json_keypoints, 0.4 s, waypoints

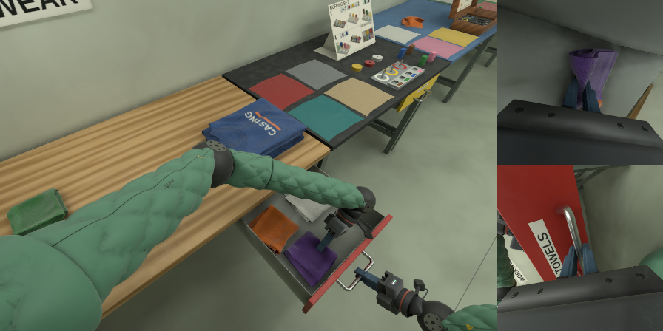R 391 -357 686, 68 57 -47, -36 -30 -88, 12. L 481 -254 682, -44 53 -73, -46 56 68, 11. Base. Head 0 48. Camera 138 -9 1493, 66 0 -75, 0 -100 -1
{"right": {"points": [309.0, -424.9, 741.7, 396.3, -352.2, 699.8, 384.8, -361.7, 671.7]}, "left": {"points": [533.7, -317.6, 769.7, 474.1, -245.8, 692.7, 488.3, -263.0, 671.7]}, "base": [0.0, 0.0, 0.000], "head": [-0.002, 0.839]}

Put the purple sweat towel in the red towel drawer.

{"right": {"points": [309.6, -425.6, 741.7, 394.4, -355.1, 693.4, 386.9, -361.3, 675.5]}, "left": {"points": [533.0, -316.1, 769.5, 474.3, -245.2, 691.3, 486.5, -260.0, 673.2]}}
